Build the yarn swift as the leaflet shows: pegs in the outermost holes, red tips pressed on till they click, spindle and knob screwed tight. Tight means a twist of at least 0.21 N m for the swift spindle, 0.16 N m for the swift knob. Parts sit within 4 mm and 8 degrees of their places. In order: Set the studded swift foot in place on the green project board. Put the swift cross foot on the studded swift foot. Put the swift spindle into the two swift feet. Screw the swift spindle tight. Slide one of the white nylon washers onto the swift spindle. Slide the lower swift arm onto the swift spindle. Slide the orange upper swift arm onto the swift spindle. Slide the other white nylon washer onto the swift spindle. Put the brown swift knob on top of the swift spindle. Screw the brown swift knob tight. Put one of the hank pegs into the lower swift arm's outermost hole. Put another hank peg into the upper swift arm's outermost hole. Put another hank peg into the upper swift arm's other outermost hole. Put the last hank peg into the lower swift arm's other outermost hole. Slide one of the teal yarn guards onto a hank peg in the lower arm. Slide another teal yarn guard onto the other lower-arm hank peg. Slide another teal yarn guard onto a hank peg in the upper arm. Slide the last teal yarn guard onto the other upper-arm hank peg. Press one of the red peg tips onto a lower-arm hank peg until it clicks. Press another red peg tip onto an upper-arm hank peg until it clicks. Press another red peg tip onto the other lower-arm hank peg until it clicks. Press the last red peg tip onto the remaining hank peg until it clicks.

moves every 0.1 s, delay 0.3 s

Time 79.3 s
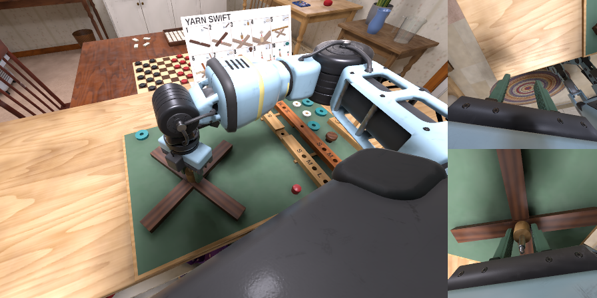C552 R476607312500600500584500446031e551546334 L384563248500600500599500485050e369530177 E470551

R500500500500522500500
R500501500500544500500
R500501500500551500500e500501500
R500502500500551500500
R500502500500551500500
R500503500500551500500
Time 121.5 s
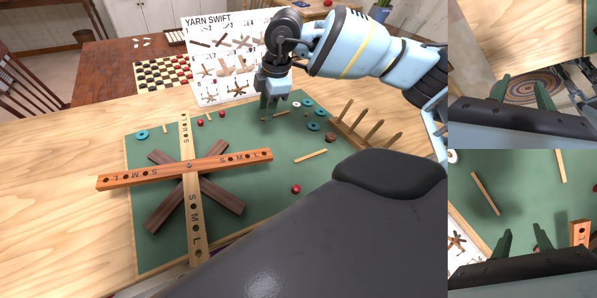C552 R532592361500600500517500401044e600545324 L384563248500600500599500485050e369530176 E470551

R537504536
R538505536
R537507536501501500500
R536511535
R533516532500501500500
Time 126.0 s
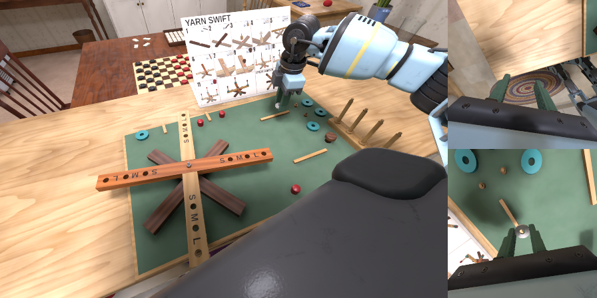C552 R539598370500600501513501401028e600546324 L384564248500600500599500485050e369530177 E470551

R459489464
R459490464
R459490465
R460490464
R460489464
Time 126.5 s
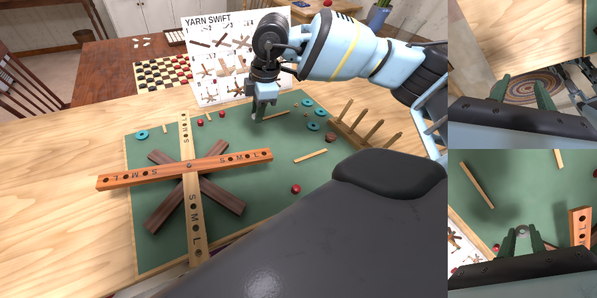C552 R517592350500600500513500401028e589545329 L384563248500600500599500485050e369530177 E470551

R459490465e462494509
R459490465
R459491464
R459495464500500501500
R461501466
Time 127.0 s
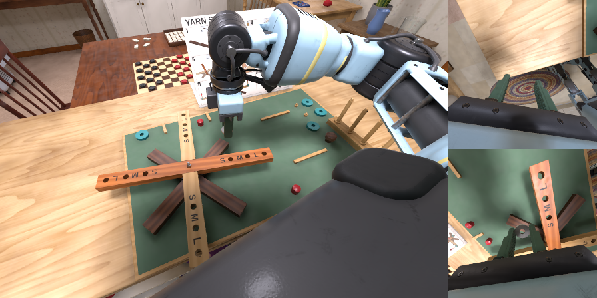C552 R494586330500600500513500401028e569543334 L384563248500600500599500485050e369530177 E470551

R472510476
R485517487
R495513495
hold
hold
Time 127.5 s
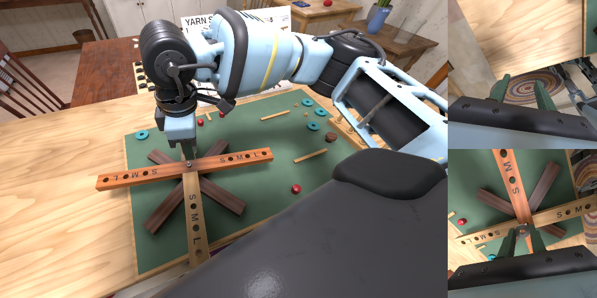C552 R476587314500600500513500401028e550544334 L384563248500600500599500485050e369530177 E470551

R500500500
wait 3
R500501500
R500504499
R500506499
R500506499
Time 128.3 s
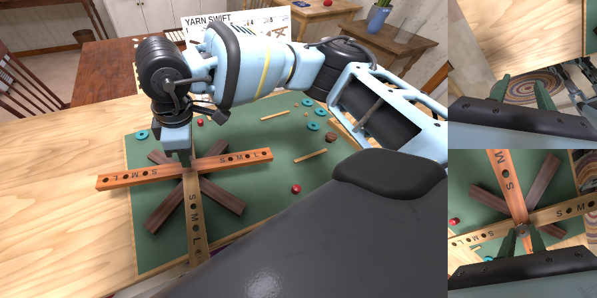C552 R475589313500600500513500401028e549545334 L384563248500600500599500485050e369530177 E470551

R500505499
R500505499
R500506500
R500506500
R501506500
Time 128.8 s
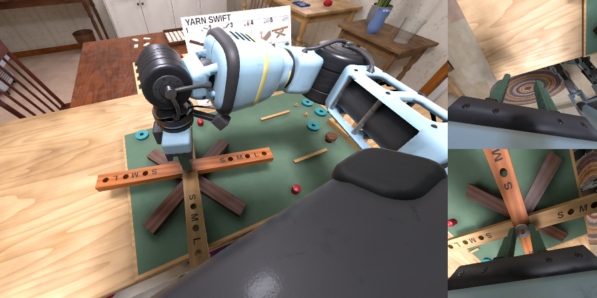C552 R475592312500600500513500401028e549547334 L384563248500600500599500485050e369530177 E470551

R501506500
R500506500
R500504500
R500502500
hold
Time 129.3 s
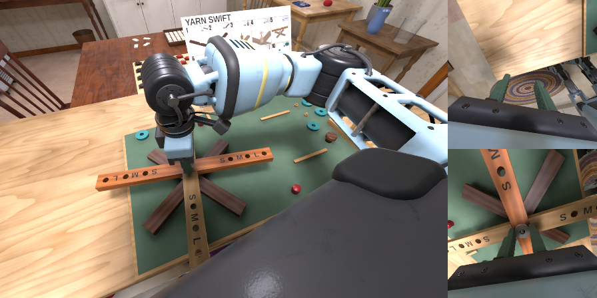C552 R475595312500600500513500401028e550548334 L384563248500600500599500485050e369530177 E470551

hold
R500500500
hold
hold
hold
R500500500500500500517
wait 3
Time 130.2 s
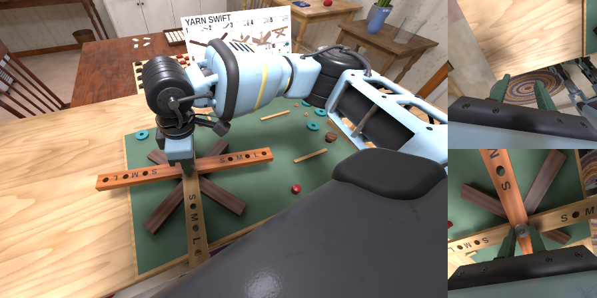C552 R475596312500600500513500401030e550548334 L384563248500600500599500485050e369530177 E470551

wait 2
R500492500
R502484501
R511479504500499500500
R522480508500498500504
R536486513500498500500
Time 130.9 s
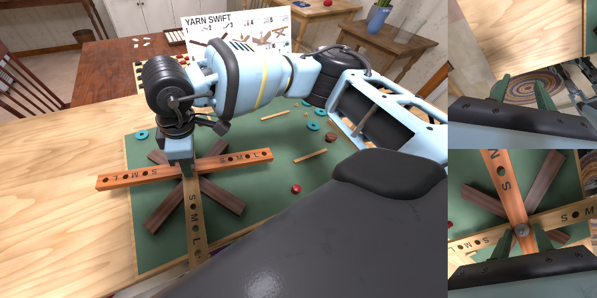C552 R475593312499600500513500401044e550547334 L384563248500600500599500485050e369530176 E470551

R547495516500497500500
R551501517500496500500
R552505517500496499500
R551505517500497499500
R551505518499497499500e554498483
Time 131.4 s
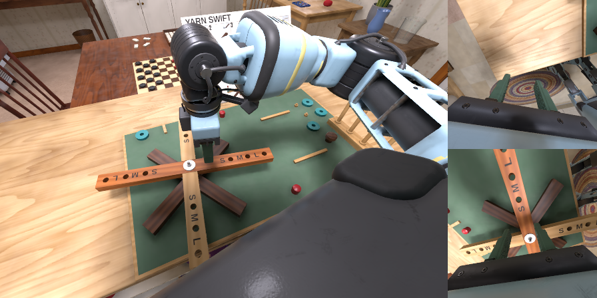C552 R493586319499600500517500401048e572545334 L384563248500600500599500485050e369530176 E470551

R551506518499496499500e553496479
R551506517500496500500
R550506517500497500500
R550505517500497499500
R551505517500497499500
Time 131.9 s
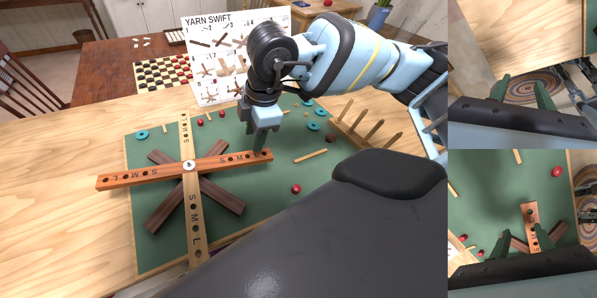C552 R521589329500600500524500403048e601544324 L384563248500600500599500485050e369530176 E470551

R551505518500497500500
R551505518500496500500
R551506517500496500500
R550507517500497500500
R550508517500497499500
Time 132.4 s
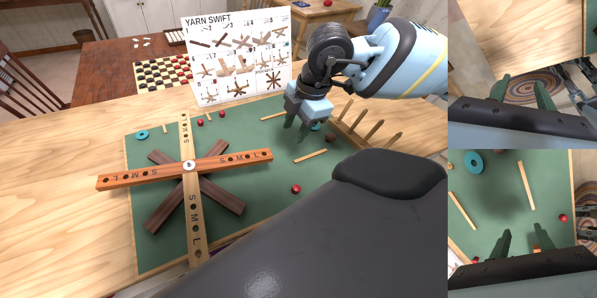C552 R549592339500600499530500405048e622542306 L384563248500600500599500485050e369530177 E470551

R549511517501496499500
R545516516501496500500
R532520511e508501489
R516521506500499500500
R505513503
